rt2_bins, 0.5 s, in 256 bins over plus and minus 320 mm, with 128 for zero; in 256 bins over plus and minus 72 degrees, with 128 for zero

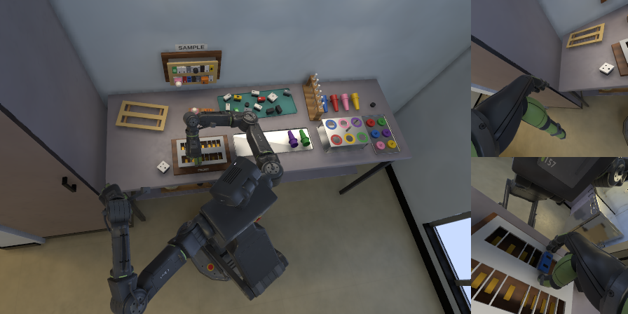R 373 -42 65, 0 -1 -100, -86 52 -1, 59, tips 15 10 124, 23 83 125, 6 85 125, -10 40 62, -22 39 56. L 303 358 305, 0 0 -100, -100 0 0, 96, tips 15 12 123, 21 -106 124, 4 -106 125, -13 -107 122, -28 -104 102. Base. Camera -131 301 1377, 26 -35 -90, -63 -77 11

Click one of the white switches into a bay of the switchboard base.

0 129 117 143 128 128 115 107 128 128 128 128 128 128 128 126 128 128 128 129 128 128 128 128 128 128 128 128 128 0 128 128 128 128 128 128 128 128 128 128 128 128 128 128 128 128 128 128
